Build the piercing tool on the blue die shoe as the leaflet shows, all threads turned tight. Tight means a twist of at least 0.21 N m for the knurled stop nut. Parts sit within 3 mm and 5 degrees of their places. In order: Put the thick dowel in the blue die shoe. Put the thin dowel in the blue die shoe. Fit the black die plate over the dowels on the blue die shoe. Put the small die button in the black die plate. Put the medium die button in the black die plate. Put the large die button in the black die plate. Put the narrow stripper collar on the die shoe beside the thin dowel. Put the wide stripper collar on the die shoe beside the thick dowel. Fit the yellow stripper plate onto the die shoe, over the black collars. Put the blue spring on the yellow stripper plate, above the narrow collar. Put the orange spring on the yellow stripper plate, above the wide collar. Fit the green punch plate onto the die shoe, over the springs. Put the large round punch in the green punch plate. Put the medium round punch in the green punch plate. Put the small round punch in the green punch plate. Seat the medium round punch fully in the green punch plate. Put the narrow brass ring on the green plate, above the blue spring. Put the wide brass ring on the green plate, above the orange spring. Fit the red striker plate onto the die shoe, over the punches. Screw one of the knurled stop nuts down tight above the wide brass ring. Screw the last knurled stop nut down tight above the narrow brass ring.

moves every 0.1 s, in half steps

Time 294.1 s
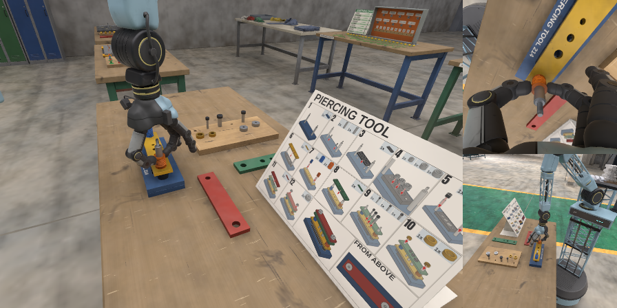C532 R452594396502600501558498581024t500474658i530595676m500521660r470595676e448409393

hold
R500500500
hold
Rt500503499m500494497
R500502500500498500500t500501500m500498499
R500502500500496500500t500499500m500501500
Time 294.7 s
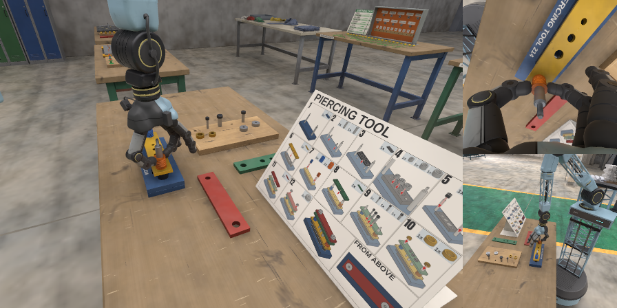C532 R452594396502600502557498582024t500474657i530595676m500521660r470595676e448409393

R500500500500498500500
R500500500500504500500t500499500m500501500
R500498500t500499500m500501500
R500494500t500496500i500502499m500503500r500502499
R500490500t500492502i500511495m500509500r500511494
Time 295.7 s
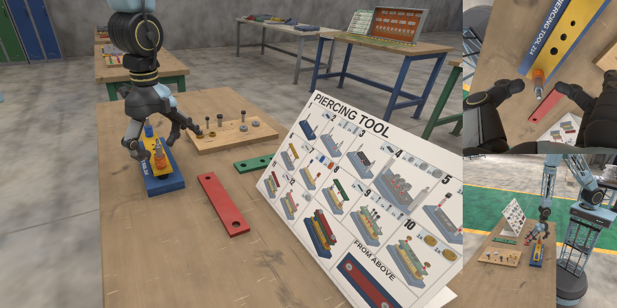C532 R452584397502600502561497579056t500460663i530621660m500539666r470621660e444402388

R508428514498522501500i500504496
R514422527498526501500
R525428549500530500500i500502498r500501499
R539444566500534500500t500499500r500501499
R550474581498538501500i500505496
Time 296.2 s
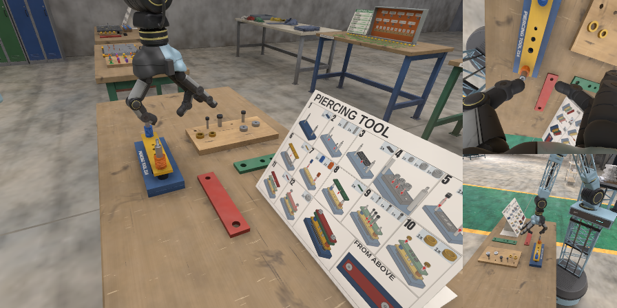C532 R459567409502600501581498559056t500459664i530622659m500539666r470624657e430389380

R553500585498540501500i500504496
R556520583500542500500i500502498
R563528575502542499500
R573530565502544499500
R582532553502544499500
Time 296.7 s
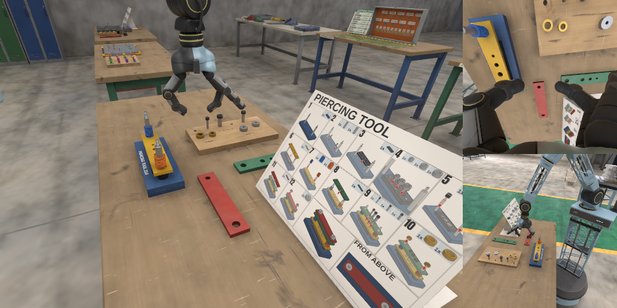C532 R476573429501600499598499521057t500459664i530625657m500539666r470625657e431400395

R587534541502546499500
R592532530502546499500
R594532521502546499500
R597532514502546499500e546556520
R597532508503544498500
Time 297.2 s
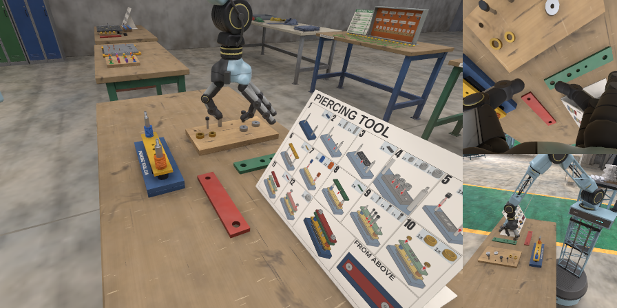C532 R502582436501600499597499477057t500459664i530625657m500539666r470625657e442417404

R600530501503544498500
R597530498502544499500
R598530495500542497500
R598532495500538497500
R598532495502536499500
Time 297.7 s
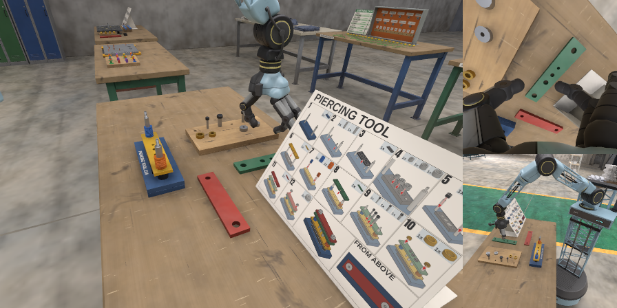C532 R529590436500600498581499441057t500459664i530625657m500539666r470625657e454435408

R595534495502534499500
R589536494502532499500
R575540495500526497500
R560542496502520496500
R540542499503512498500
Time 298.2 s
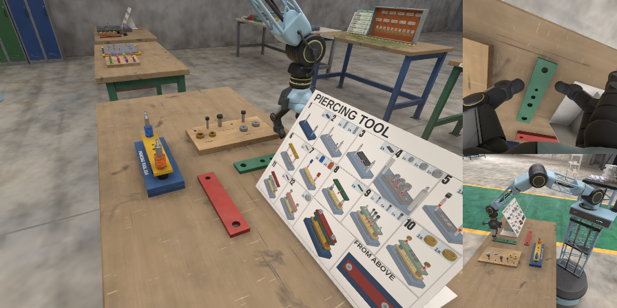C532 R550601435500600498563499422057t500459664i530625657m500539666r470625657e466455408

R522538499502506499500
R509528498
R500518500
R498508501
hold
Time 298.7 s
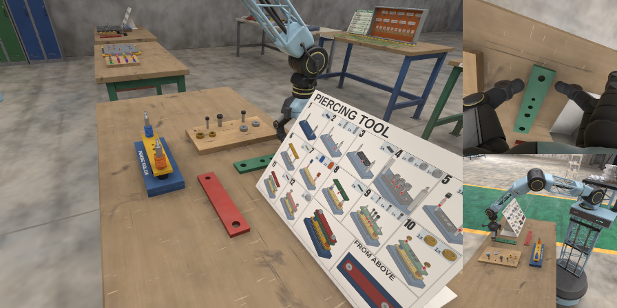C532 R552607435501600499562499422057t500459664i530625657m500539666r470625657e469462407

R500500500
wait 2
R500510497500502500500
R501520494501502502500
R501524494
R500520500501502502500
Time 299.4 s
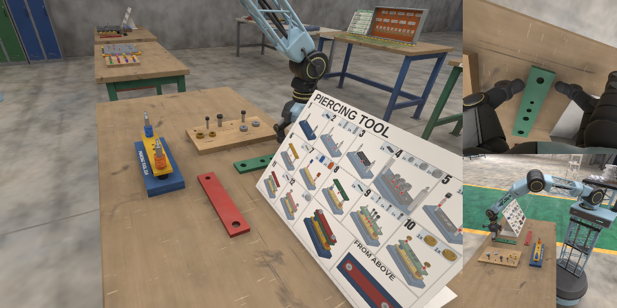C532 R552611434500600499561500421057t500459664i530625657m500539666r470625657e470465406

R495510506
R494502512
R492500519
R487500525
R485500529m500497499
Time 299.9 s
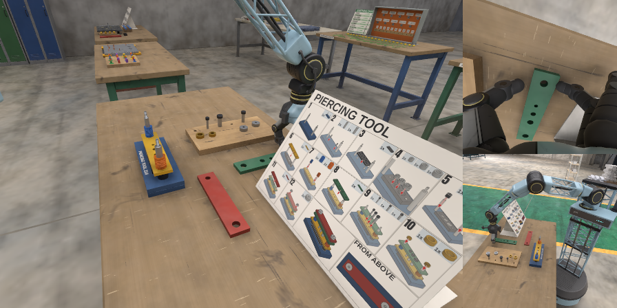C532 R550612438500600500560500420059t500459664i530625657m500541667r470625657e469466408

R486500528
R490500520m500496499
R493502513m500495499
R495502509
R496498505m500495499
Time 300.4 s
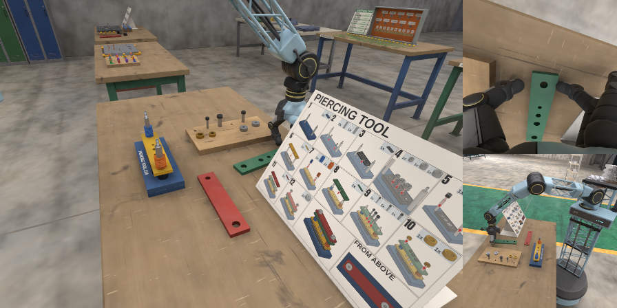C532 R548612442500600500561500420058t500459664i530625657m500540666r470625657e467468410

R497490500m500495499
R496484495500502500500
R489482489500506500500
R481484482500506500500m500501500
R476490478500506500500m500502501
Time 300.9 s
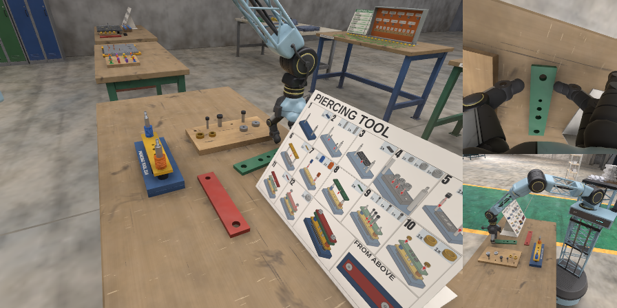C532 R546608441500600500558500419054t500459664i530625657m500536665r470625657e465462410

R477496480500506500500m500503501
R485498487
R491500492500502500500
R495500496
hold
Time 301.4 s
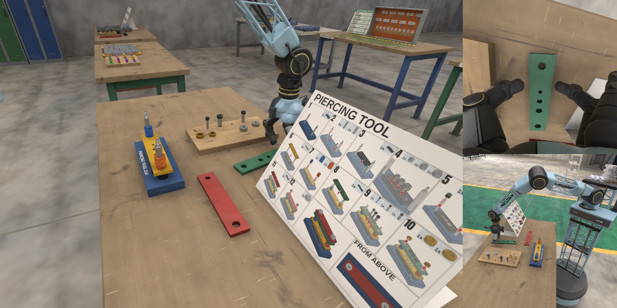C532 R542608437500600500555500417057t500459664i530625657m500538666r470625657e464458410

hold
hold
hold
R501508494t500505495m500497495
R500518493498500501500t500504498i500499501m500497499r500499501
R501520494t500505499i500494505m500494499r500495504
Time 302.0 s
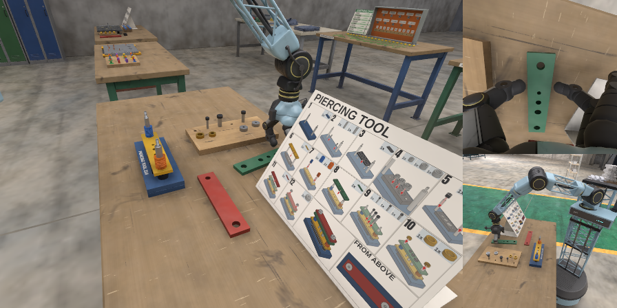C532 R542610436499600499556500417051t500462661i530624657m500536664r470624657e464459410

R502516499t500501497i500499500m500498497r500500499
R500508500499500498500t500500501m500499499r500500499
Rt500500501i500499501m500497498r500498502
Rt500500498i500503498m500501498r500502499
Rt500501500i500501500m500499499r500501500
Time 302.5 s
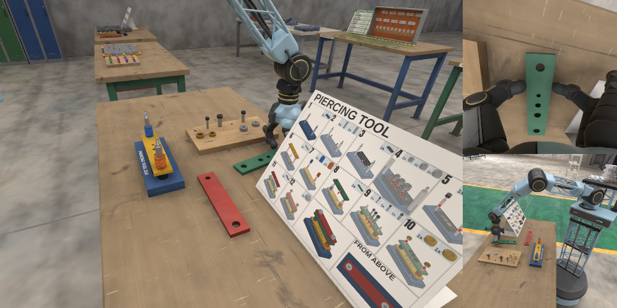C532 R542612436500600499556499417046t500463660i530623658m500533661r470623658e464461411

Rt500500497i500502498m500502498r500502498
Rt500503498m500498499
Rt500504498m500494499
Rm500495500
Rm500495500
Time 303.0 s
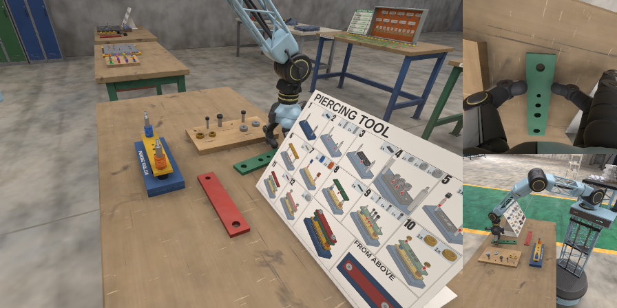C532 R542612436500600499556499417041t500465658i530620661m500530661r470620661e464461411

Rt500504500m500496499
Rt500509497i500502498m500488495r500502499
Rt500515495i500498502m500480491r500498502
Rt500516493i500495504m500477488r500494505
Rt500517493i500494505r500492506
Ri500493505m500476488r500492506
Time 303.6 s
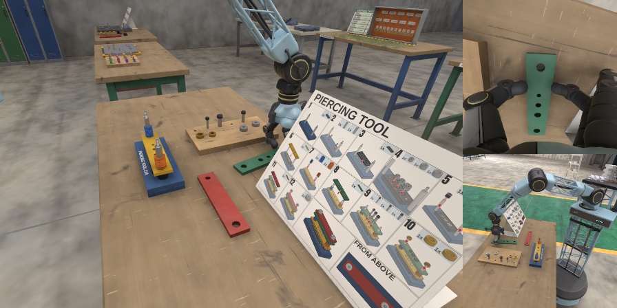C532 R542612436500600499556499417041t500466658i530614666m500530661r470614666e464461411

Ri500494504r500494505
Ri500496503r500493504
hold
R497502502500496500500i500502499r500498501
R494502505500492500500
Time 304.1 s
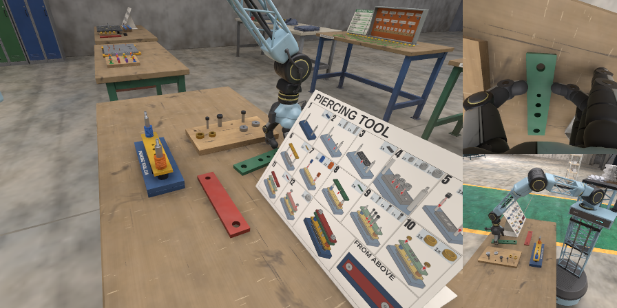C532 R542612436500600499557499418041t500466659i530608670m500530661r470603674e464461410

R488502507500486500500
R483502508500480500500
R478502507500476500500
R472502504500472500500
R466502496498472501500
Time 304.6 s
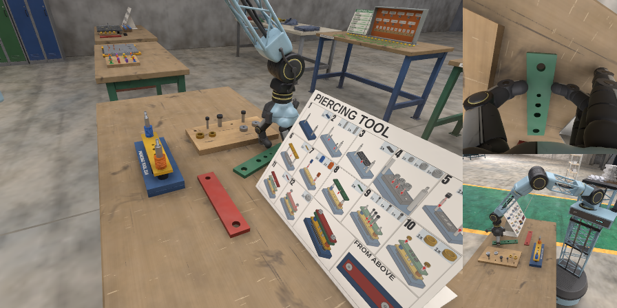C532 R537612438500600499572499430041t500466659i530608670m500530661r470603673e463458411

R463502491498472501500
R460502488500472500500
R458502485500472500500
R457500483498474501500
R455500484498474501500
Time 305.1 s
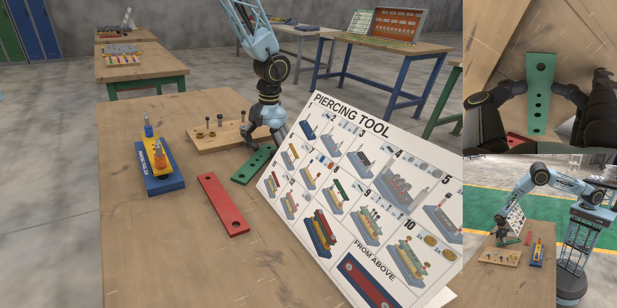C532 R526612435501600499587499450041t500467659i530608670m500530661r470603673e462451410

R457500483500474500500
R457500483501474502500
R460500481500474503500
R462500484498474501500
R466500486500474500500
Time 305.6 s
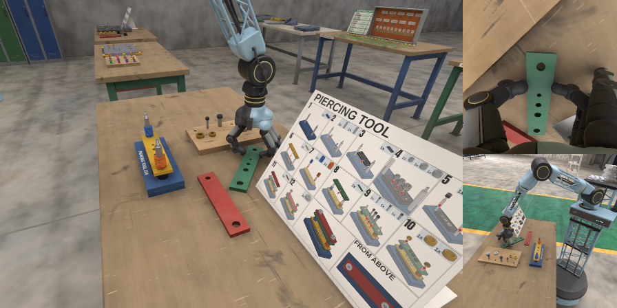C532 R516612431501600499596499473041t500467659i530608670m500531661r470603673e461444407

R465500484498472501500
R468502482498472501500
R468502484501474502500
R468502482500474503500
R470502480498474501500
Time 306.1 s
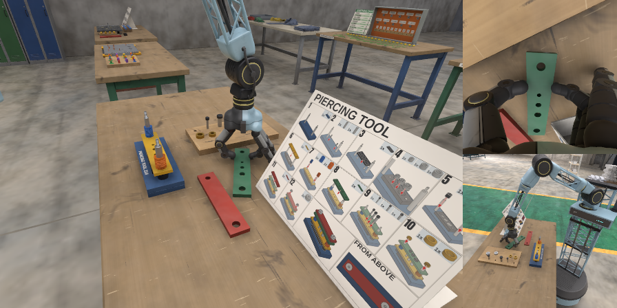C532 R508612426501600499600499499041t500467659i530608670m500531661r470604673e462439404

R468502482498474501500
R468502482498474501500
R473502481498476501500
R475502481501478502500
R481502485501482502500
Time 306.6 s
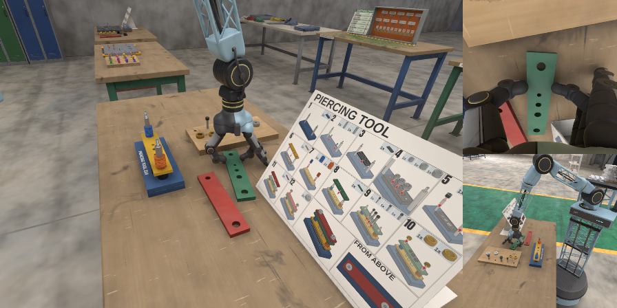C532 R501612422502600500598498522041t500467659i530608670m500531661r470603673e463435401

R486502488498488501500
R490496500498494501500
R491492512501498502500
R495484516507500502500
R497476515511500504500
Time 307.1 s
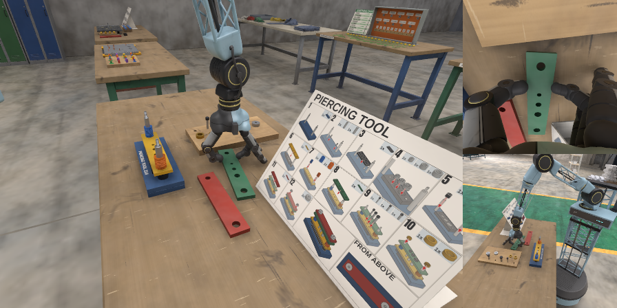C532 R498610424500600502597499526040t500467659i530608670m500530661r470603673e464434399

R497472512514500505500
R497468512514500505500
R497474515510500503500
R496484518
R494494525
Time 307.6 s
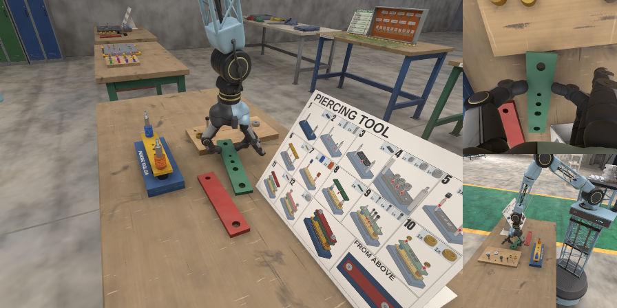C532 R497606428498599510596499526040t500467659i530608670m500530661r470603673e469429390

R493496530
R494500522497500500500
R495504514496500498500
R498506507496500498500
R498502504496500498500
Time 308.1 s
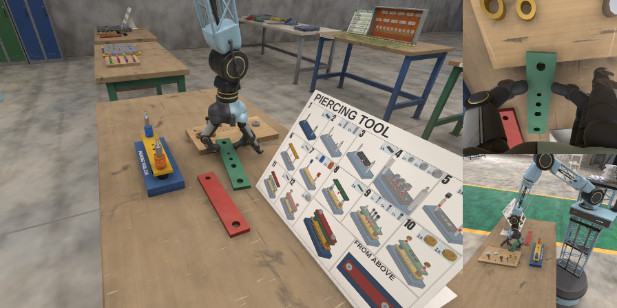C532 R496607433499600508597499526040t500467659i530608670m500531661r470603673e465432396

R500500500
hold
hold
R499502498t500508497m500487495r500502499
R500502497t500501500m500499500r500501500
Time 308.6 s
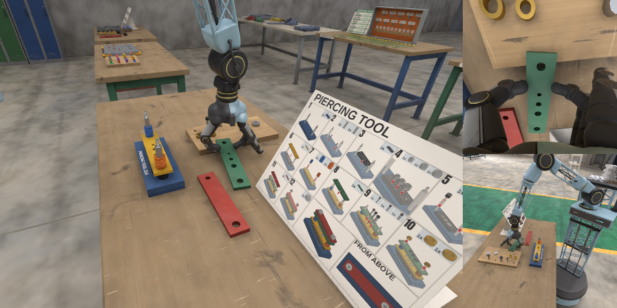C532 R496607433499600507597499526041t500467659i530608670m500531661r470603673e464432398

R503500490t500499500m500501500
R504500482
R507500470t500498500m500502500r500499500
R511500461501500502500t500497500i500505497m500503500r500506496
R512502453t500494502i500509494m500505502r500513491
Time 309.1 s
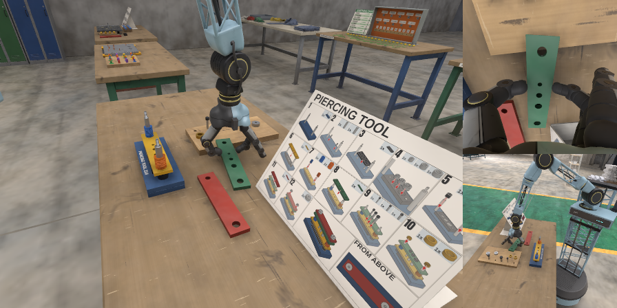C532 R498607426499600507597499526045t500465659i530610669m500533661r470606672e467431393

R513506452503500500500t500494505m500507505r500515490
R510516464i500506495r500513491
R504524476i500509492m500503503r500510492
R501524489t500499501i500508493r500507494
R502518499i500507494
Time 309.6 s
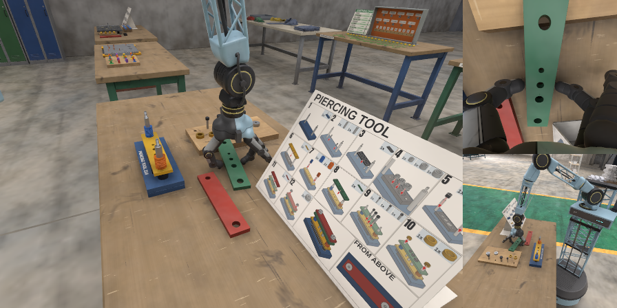C532 R500612419499600509597499526056t500459664i530622659m500539666r470623659e474433387

R500510500
Rr500501499
hold
R500504500502500499500
Rt500498501r500502498
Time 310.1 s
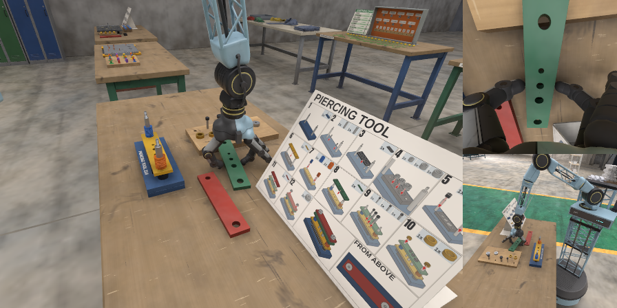C532 R500613419498600509597499526055t500460663i530624657m500539666r470623659e474434387

Rt500498502r500502498
Rt500501499m500498498
Rt500505495m500495494
Rm500495494
Rm500495496
Rt500498502m500501499
